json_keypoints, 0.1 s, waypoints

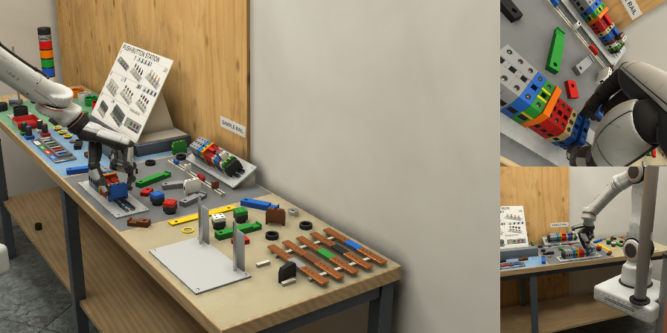R 526 -138 833, -10 -24 -96, 91 -42 1, 26, tips 19 35 176, 22 99 178, 9 64 89, -14 61 79, -31 59 73. Base. Camera -709 -1437 1532, 77 53 -34, 57 -82 0
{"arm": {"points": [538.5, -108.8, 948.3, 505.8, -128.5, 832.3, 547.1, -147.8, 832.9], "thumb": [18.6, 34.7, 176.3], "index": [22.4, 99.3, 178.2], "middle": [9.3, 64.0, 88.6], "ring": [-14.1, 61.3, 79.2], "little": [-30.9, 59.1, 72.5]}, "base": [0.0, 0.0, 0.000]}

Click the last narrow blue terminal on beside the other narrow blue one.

{"arm": {"points": [539.1, -106.3, 938.3, 513.5, -129.3, 822.4, 540.8, -142.1, 822.8], "thumb": [21.5, 61.7, 169.4], "index": [25.6, 71.4, 170.1], "middle": [9.3, 63.6, 89.0], "ring": [-14.5, 61.1, 79.0], "little": [-30.2, 58.8, 72.9]}, "base": [-0.1, 0.8, 0.000]}
